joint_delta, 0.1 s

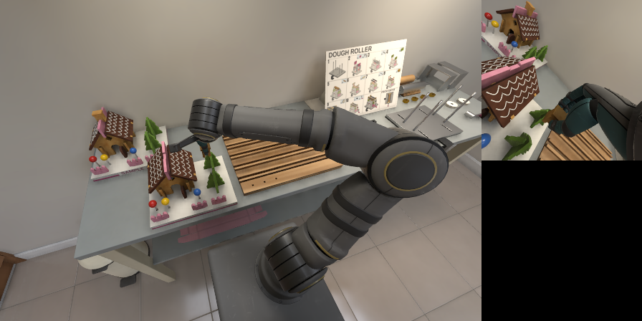R joints 82 38 126 123 -64 64 65, 404 119 1045, 0 0 -100, 100 0 0, 17, tips 13 23 104, 17 53 105, 3 53 105. Torso joints 503. Base. Head -18 52. Camera 11 135 1469, 59 -19 -79, -31 -95 0

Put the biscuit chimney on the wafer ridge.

R375385425393562491513485t501512497i500492497m500497499 B500500500
